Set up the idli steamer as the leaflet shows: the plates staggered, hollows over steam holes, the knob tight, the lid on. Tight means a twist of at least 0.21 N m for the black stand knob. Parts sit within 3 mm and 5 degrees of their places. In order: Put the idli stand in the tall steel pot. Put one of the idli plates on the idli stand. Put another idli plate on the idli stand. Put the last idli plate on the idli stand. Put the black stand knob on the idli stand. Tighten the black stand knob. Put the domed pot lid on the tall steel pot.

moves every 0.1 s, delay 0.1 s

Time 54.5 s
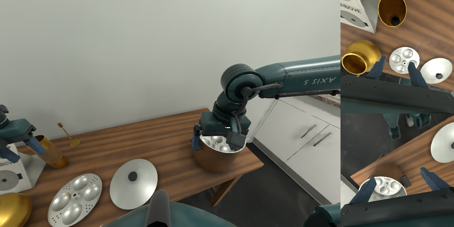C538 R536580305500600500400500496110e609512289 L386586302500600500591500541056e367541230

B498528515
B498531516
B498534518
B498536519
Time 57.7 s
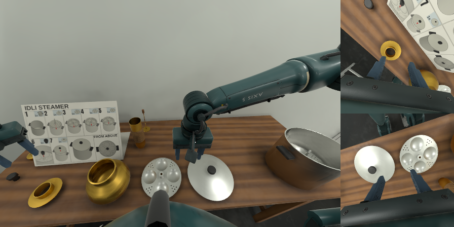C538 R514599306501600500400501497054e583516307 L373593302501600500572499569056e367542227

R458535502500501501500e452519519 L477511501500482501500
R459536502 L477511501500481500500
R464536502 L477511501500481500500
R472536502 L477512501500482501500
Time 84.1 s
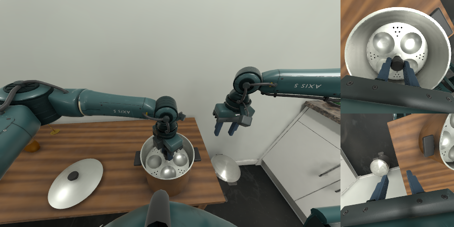C538 R554587326500600500400500495045e617520285 L499601313501600500551500414029e425536304

L501500500500559499500
L501500500500560499500
L500500500500561500500e500499500
L500500500500561499500
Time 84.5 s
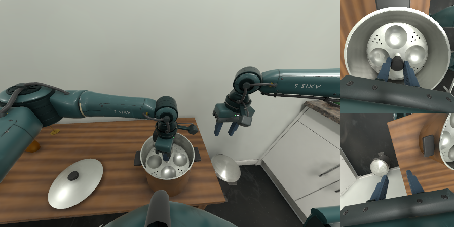C538 R554587326500600500400500495045e617520285 L500602313501600500458500409029e425537304

L500500500500560499500
L500500500500559500500
L500500500500560499500
L500500500500560499500
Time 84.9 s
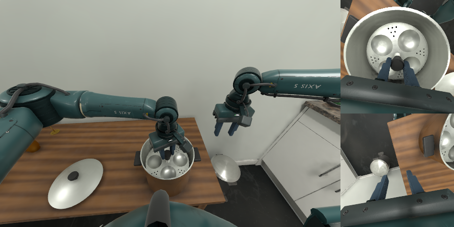C538 R554587326500600500400500495045e617520285 L499602313500600500407501464029e425538304

L500500500500560500500
L500500500500560500500
L500500500499560500500
L500500500499557500500e500499500
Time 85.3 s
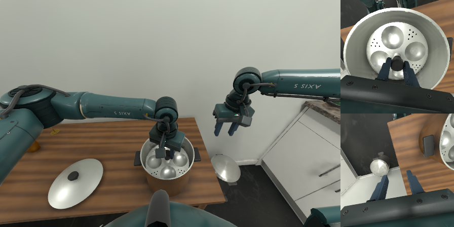C538 R554587326500600500400500495045e617520285 L499602313501600501418500558029e425539304

L500500500500536500500
L500500500500514500512
hold
hold
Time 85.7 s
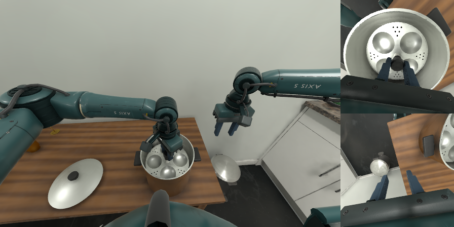C538 R554587326500600500400500495045e617520285 L499602313501600501440500580034e425539304

hold
L500500500499496500500
L500500500499476500500
L500500500500454500500
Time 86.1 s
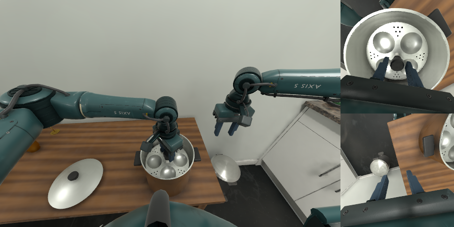C538 R554587326500600500400500495045e617520285 L499602313501600500430501571041e425539304

L500500500500442500500
L500500500500441500500
L500500500500440500500e502495500
L500500500500439500500
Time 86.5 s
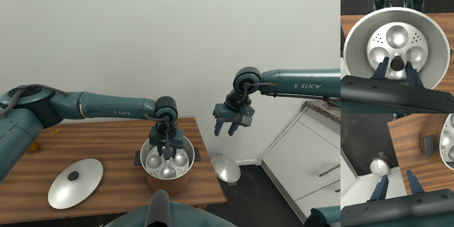C538 R554587326500600500400500495045e617520285 L500602313501600500400501494041e425538304

L500500500500440500500
L500500499500440500500
L500500500500440500500
L500500500500440500500
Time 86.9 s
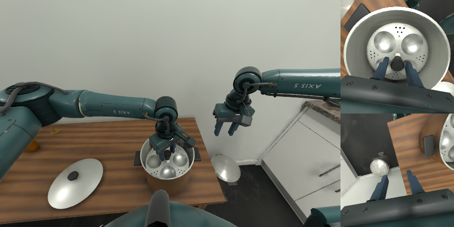C538 R554587326500600500400500495045e617520285 L500601313501600500440501420041e425537304

L500500500500440500500
L500500500500440500500
L500500500500440500500
L500500500500440500500e502495500
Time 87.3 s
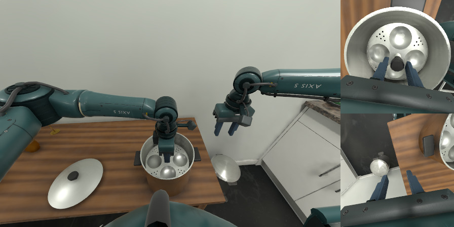C538 R554587326500600500400500495045e617520285 L499601313501600501523500403041e425537304

L500500500500440500500
L500500500500439500500
L500500500500439500500
L500500500500439500500
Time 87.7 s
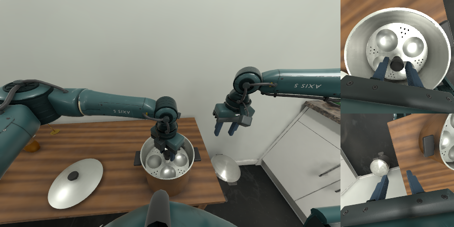C538 R554587326500600500400500495045e617520285 L500602313501600501589499455041e425536304

L500500500500440500500
L500500500500440500500e502496500
L500500500500440500500
L500500500500440500500
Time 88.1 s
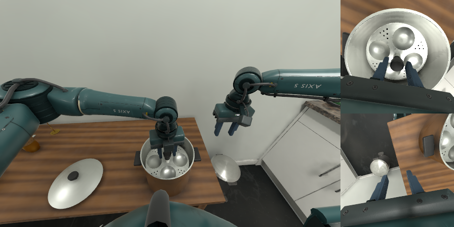C538 R554587326500600500400500495045e617520285 L500602313501600501595499530041e425535304

L500500500499441500500
L500500500499444500500
L500500500500463500500
hold
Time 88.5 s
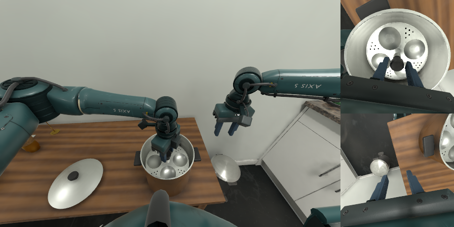C538 R554587326500600500400500495045e617520285 L500602313501600500541499591041e425534304

L500500500500498500500
hold
L500500500500500500460
L500500500500500500460
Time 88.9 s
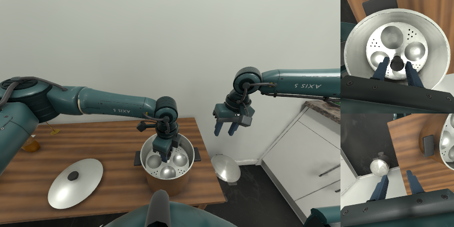C538 R554587326500600500400500495045e617520285 L500602313501600500539499592035e425534304

L500500500500500500464
hold
L500500500500504500500
L500500500500525500500e502497500
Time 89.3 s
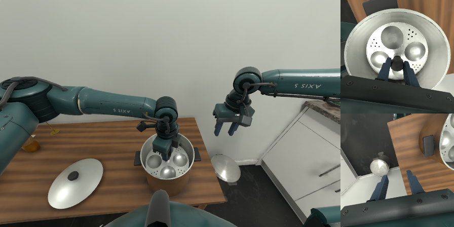C538 R554587326500600500400500495045e617520285 L500602313501600500541499591029e425534304

L500500500500547500500
L500500500500557500500
L500500500500560500500
L500500500500560500500
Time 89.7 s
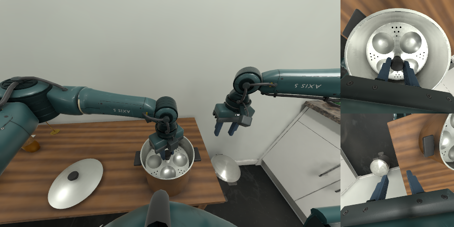C538 R554587326500600500400500495045e617520285 L500602313501600500592499538029e425535304

L500500500500560500500
L500500501500560500500
L500500501500561500500
L500500500500561499500
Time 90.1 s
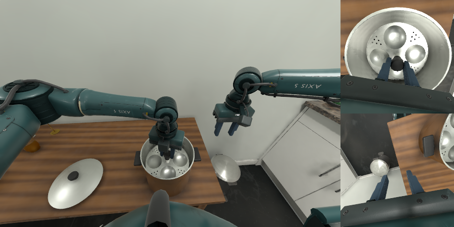C538 R554587326500600500400500495045e617520285 L499602313501600500589500454029e425536304

L501500500500560499500
L501500500500559500500e500499500
L501500500500560499500
L501500500500560499500
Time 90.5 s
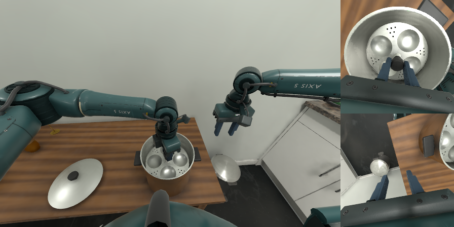C538 R554587326500600500400500495045e617520285 L499601313501600500522500402029e425536304

L501500500500560499500
L501500500500561499500
L501500500500561499500
L500500500500560500500
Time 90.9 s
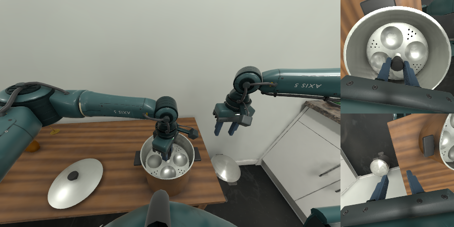C538 R554587326500600500400500495045e617520285 L499602313501600501439501421029e425538304

L500500500500560500500e500499500
L500500499499560500500
L500500499499561500500
L500500499499560500500
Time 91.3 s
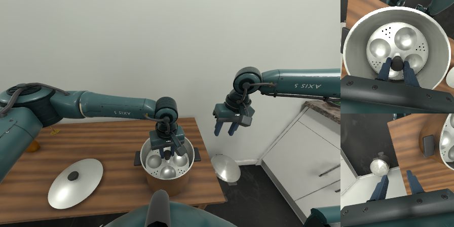C538 R554587326500600500400500495045e617520285 L500602313501600501400501495029e425538304

L500500499499561500500
L500500499499561500500
L500500499500556500500
L500500499500535500500
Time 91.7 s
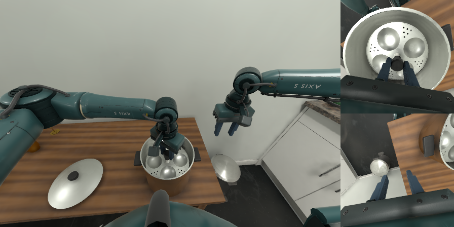C538 R554587326500600500400500495045e617520285 L500602313501600501425500566029e425539304

L500500500499514500512
hold
L500500500500500500500
hold
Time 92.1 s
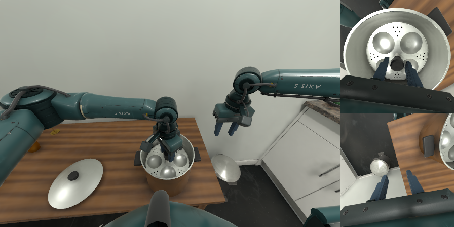C538 R554587326500600500400500495045e617520285 L500602313501600500441500580041e425539304

L500500500500496500500
L500499500500476500500e501497500
L500500500500453500500
L500500500500442500500
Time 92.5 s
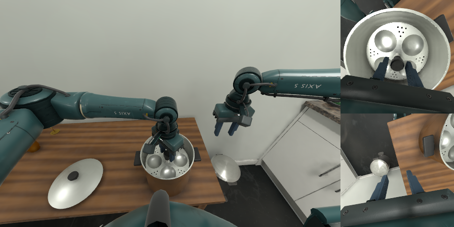C538 R554587326500600500400500495045e617520285 L500602313501600500423500564041e425539304

L500500500500441500500
L499500500500440500500e501497500
L500500500500440500500
L500500500500439500500
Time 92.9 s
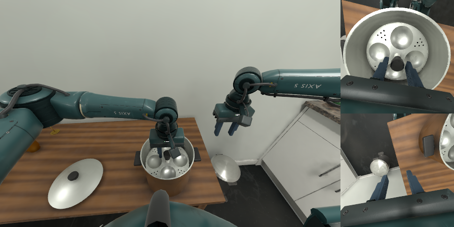C538 R554587326500600500400500495045e617520285 L500602313501600501404501472041e425538304

L500500500500441500500
L500500500500441500500
L500500500500440500500e501497500
L500500500500439500500
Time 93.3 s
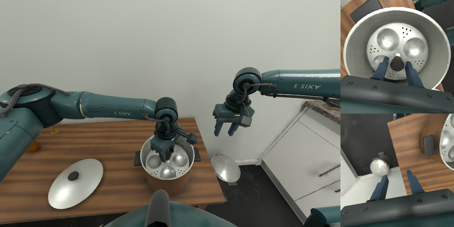C538 R554587326500600500400500495045e617520285 L500602313501600500449501414041e425538304

L500500501500439500500
L500500500500439500500
L500500500500440500500e501497500
L500500500500440500500
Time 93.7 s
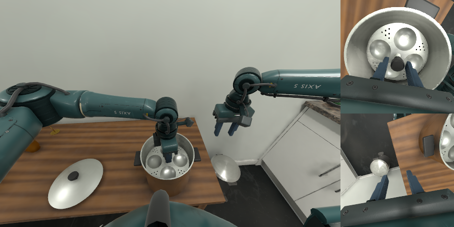C538 R554587326500600500400500495045e617520285 L500602313501600500534500406041e425537304

L500500500500441500500
L500500500500440500500
L500500500500440500500e499494499
L500500500500440500500
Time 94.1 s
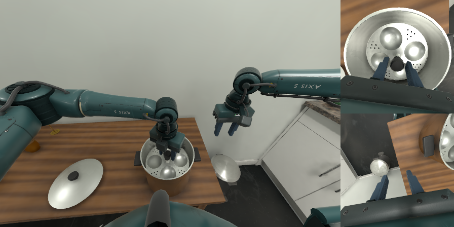C538 R554587326500600500400500495045e617520285 L500602313501600500597499475041e425535304

L500499500500440500500
L500499500500440500500
L499500500500440500500
L500500500500440500500
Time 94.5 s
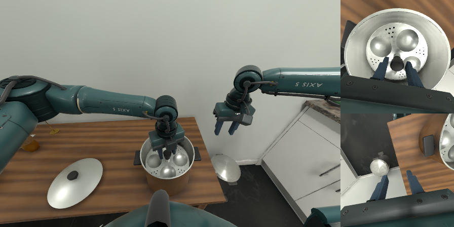C538 R554586326500600500400500495045e617520285 L500601313501600501582499558041e425533304

L500500500500443500460
L500501500499464500460
L500501500499487500460
L500500500500498500500
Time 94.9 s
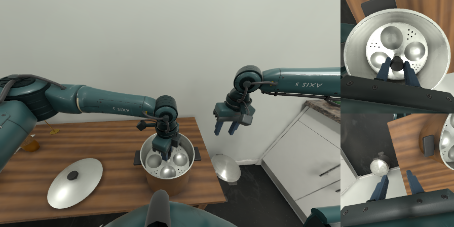C538 R554586326500600500400500495045e617520285 L500601313501600500540499592030e425533304

hold
hold
L500500500500504500500
L500500500500525500500
L500500500500547500500
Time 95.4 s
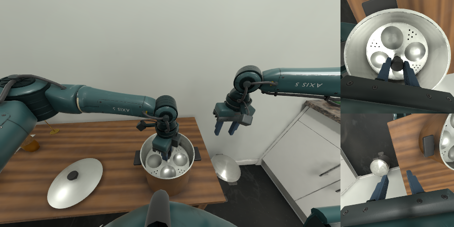C538 R554586326500600500400500495045e617520285 L500601313501600500541499591029e425533304

L500500500500558500500
L500500500501559500500
L500500500501560500500e499499500
L500500500500560500500
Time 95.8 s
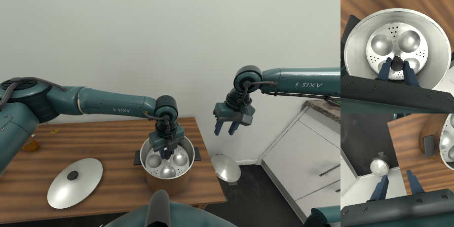C538 R554586326500600500400500495045e617520285 L500601313501600500592499538029e425535304

L500500500500560500500
L500500500500560499500
L500500500500561499500
L500500500500560499500
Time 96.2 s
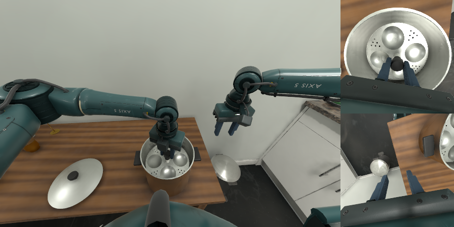C538 R554587326500600500400500495045e617520285 L500601313500600500589500454029e425536304

L500500500500560499500
L500500500500560499500e500501500
L500500500500559499500
L500500500500561499500
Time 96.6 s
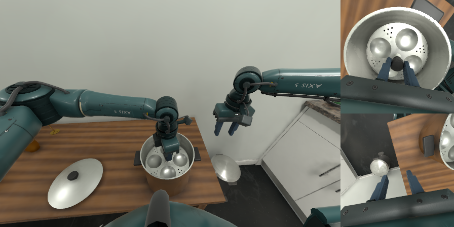C538 R554587326500600500400500495045e617520285 L500602313500600501511501401029e425537304

L500500500499561499500
L500500500499560499500
L500500500499559499500
L500500500499560500500e500500500
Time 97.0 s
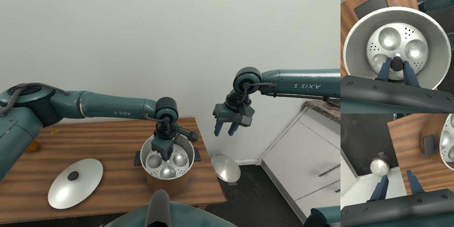C538 R554587326500600500400500495045e617520285 L500602313501600501431501428029e425538304

L500500500499560500500
L500500500499560500500
L500500500499560500500
L500500500499560500500
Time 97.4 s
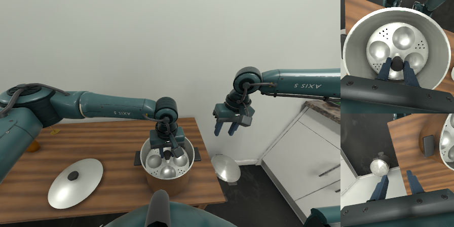C538 R554587326500600500400500495045e617520285 L500602313501600501400501495029e425538304

L500500500499561500500
L500500500500557500500e501498500
L500500500500537500500
hold
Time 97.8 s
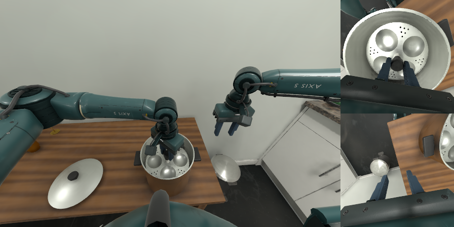C538 R554587326500600500400500495045e617520285 L500602313501600501431500573029e425539304

hold
hold
L500500500500500500512
hold
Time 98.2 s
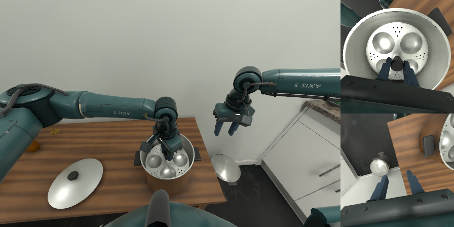C538 R554587326500600500400500495045e617520285 L499602313501600501440500580029e425538304

hold
hold
L500500500499487500500
L500500500499464500500
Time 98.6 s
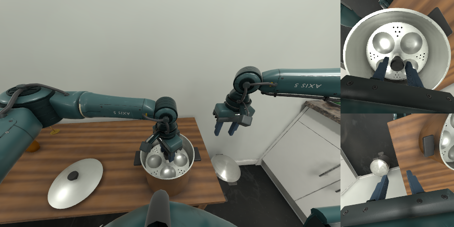C538 R554587326500600500400500495045e617520285 L499602313501600501439500579041e425538304

L500500500500448501500
L500500500500443501500
L500500500500441500500
L500500500500440500500
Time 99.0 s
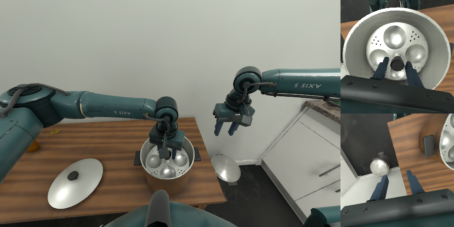C538 R554587326500600500400500495045e617520285 L499602313501600500400501507041e425538304

L500500500500440500500
L500500500500441500500e501497500
L500500500500441500500
L500500500500440500500
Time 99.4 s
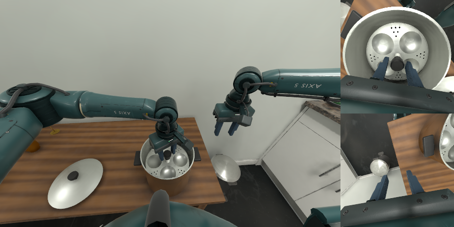C538 R554587326500600500400500495045e617520285 L499602313501600500429501429041e425538304

L500500500500441500500
L500500500500441500500
L500500500500442500500
L500500500500442500500e502495500
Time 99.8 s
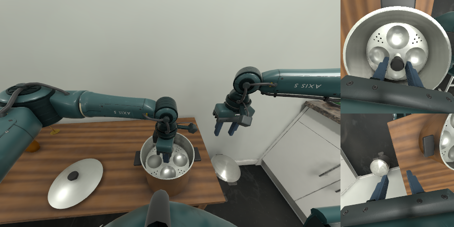C538 R554587326500600500400500495045e617520285 L499602313501600500508500400041e425538304

L500500500500442500500
L500500500500440500500
L500500500500441500500
L500500500500440500500
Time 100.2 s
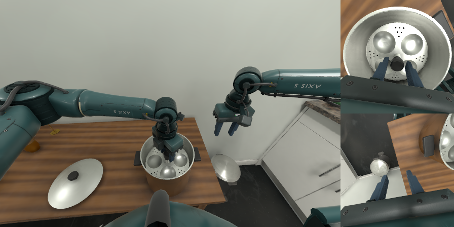C538 R554587326500600500400500495045e617520285 L500602313501600500580499441041e425536304

L500500500500441500500
L500500500500441501500
L500500500500442501500
L500500500500441500500e502496500
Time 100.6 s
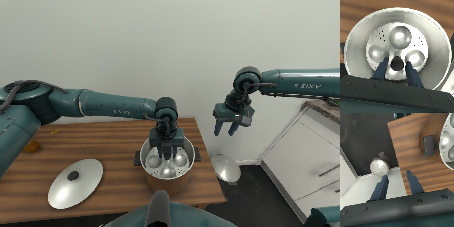C538 R554587326500600500400500495045e617520285 L500602313501600500598499521041e425536304

L500500500500453500460
L500500500500476500460
L500500500500494500460
hold
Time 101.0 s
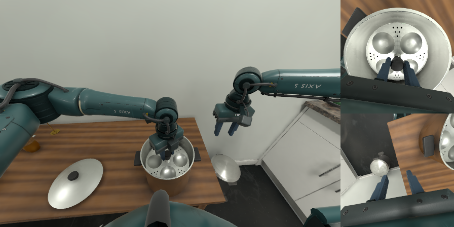C538 R554587326500600500400500495045e617520285 L500602313501600501580499560030e426535304

hold
hold
L500500500500513500500
L500500500500536500500
L500500500500553500500
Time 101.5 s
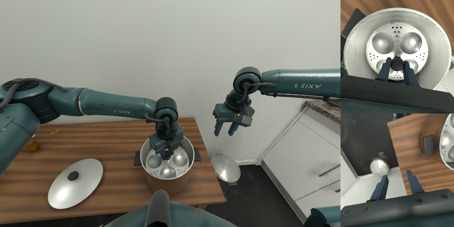C538 R554587326500600500400500495045e617520285 L500602313501600501584499554029e425535304

L500500500500559500500
L500500500500560500500
L500500500500560500500
L500500500500561500500e501499500
